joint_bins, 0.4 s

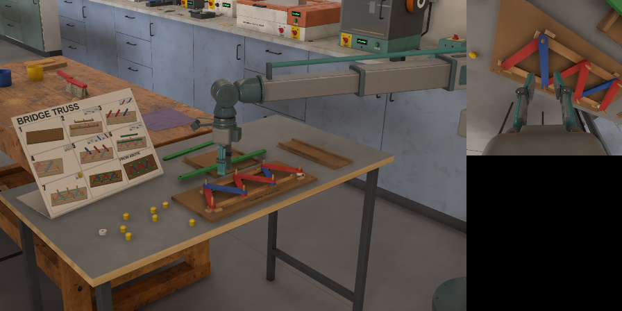R joints -63 88 272 273 0 -88 34, 500 898 101, 0 0 -100, 50 -87 0, 34. Torso joints 671. Base. Camera -700 1912 790, 70 -61 -38, -65 -76 1

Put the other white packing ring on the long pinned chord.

128 128 129 129 128 128 128 90 128 128 159 128
